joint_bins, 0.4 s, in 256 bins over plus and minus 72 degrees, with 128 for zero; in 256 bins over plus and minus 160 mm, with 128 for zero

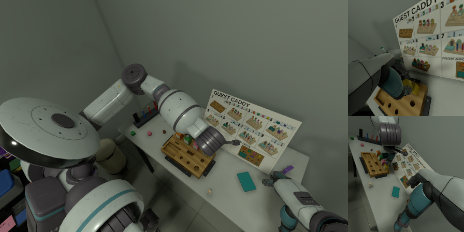R joints 25 69 60 116 103 -106 -14, 453 -566 1064, 0 1 -100, 83 56 0, 119, tips 21 -14 152, 30 130 154, 6 130 155. L joints 143 -7 -96 98 85 -111 145, 589 -247 925, 0 0 -100, -71 -70 0, 18, tips 22 -37 153, 34 -75 155, 9 -76 155. Torso joints 279. Camera 221 -454 1634, 45 50 -74, 63 -76 -13

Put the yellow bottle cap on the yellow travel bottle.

128 128 128 128 128 128 128 255 128 128 128 128 128 128 128 128 128 126 128 127 129 127 129 129 7 128 128 128 128 128 128 128 128 128 128
